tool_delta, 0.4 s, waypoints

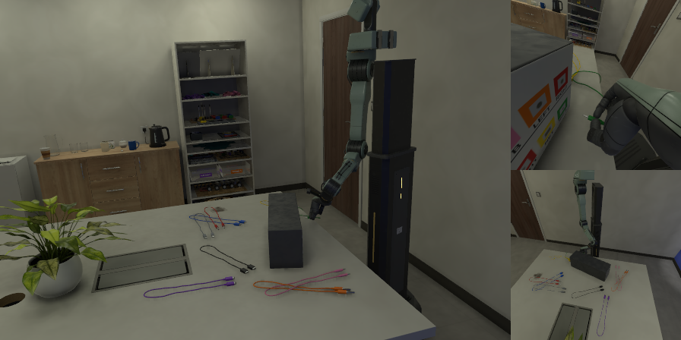R 249 784 1895, -36 93 4, 11 0 99, 0, tips 23 43 129, 25 65 131, 8 54 76, -14 52 67. Base. Camera 1574, -1 26 97, 100 5 0

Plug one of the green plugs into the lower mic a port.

R530500512503498494500t501513494i503487492m500500500r500499500 B500500500
